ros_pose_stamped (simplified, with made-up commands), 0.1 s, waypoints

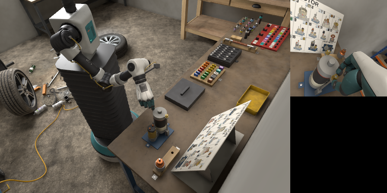R 504 -316 204, 17 -5 -98, 46 -88 13, 8, tips 15 30 124, 15 64 125, 7 43 74, -10 40 66, -21 39 60. Base. Camera 705 -924 970, -24 64 -73, 96 26 -10
pose: {position: {x: 0.5036, y: -0.3155, z: 0.2038}, orientation: {x: 0.966, y: 0.241, z: 0.076, w: 0.047}}
gripper: {position: 0.0085}
thumb: {thumb_x: 0.0153, thumb_y: 0.0300, thumb_z: 0.1240}
index: {index_x: 0.0155, index_y: 0.0642, index_z: 0.1251}
middle: {middle_x: 0.0065, middle_y: 0.0428, middle_z: 0.0735}
ring: {ring_x: -0.0101, ring_y: 0.0403, ring_z: 0.0659}
little: {little_x: -0.0214, little_y: 0.0388, little_z: 0.0596}
base: {forward: 0.0000, left: 0.0000, turn_left: 0.000}

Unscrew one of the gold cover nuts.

pose: {position: {x: 0.5031, y: -0.3136, z: 0.2018}, orientation: {x: 0.959, y: -0.193, z: 0.181, w: 0.102}}
gripper: {position: 0.0093}
thumb: {thumb_x: 0.0153, thumb_y: 0.0296, thumb_z: 0.1241}
index: {index_x: 0.0154, index_y: 0.0640, index_z: 0.1250}
middle: {middle_x: 0.0067, middle_y: 0.0427, middle_z: 0.0736}
ring: {ring_x: -0.0103, ring_y: 0.0403, ring_z: 0.0654}
little: {little_x: -0.0213, little_y: 0.0388, little_z: 0.0593}
base: {forward: 0.0004, left: 0.0003, turn_left: 0.000}
